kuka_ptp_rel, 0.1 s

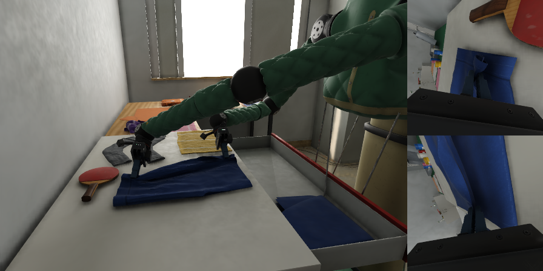R joints 9 43 -32 113 87 -62 29, 583 -138 855, 1 82 -58, -1 -58 -82, 4. L joints 72 -13 -117 29 54 -97 46, 964 -26 855, 20 81 -56, 0 -57 -82, 8. Torso joints 822. Base. Camera 836 825 1285, -15 -94 -32, -99 16 -2

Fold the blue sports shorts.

R: PTP_REL {A1 -0.02, A2 -0.01, A3 0.05, A4 0.01, A5 -0.08, A6 0.12, A7 0.02}
R: GRIP(1.9)
L: PTP_REL {A1 0.04, A2 0.16, A3 0.03, A4 0.28, A5 -0.02, A6 -0.06, A7 0.11}
L: GRIP(5.1)
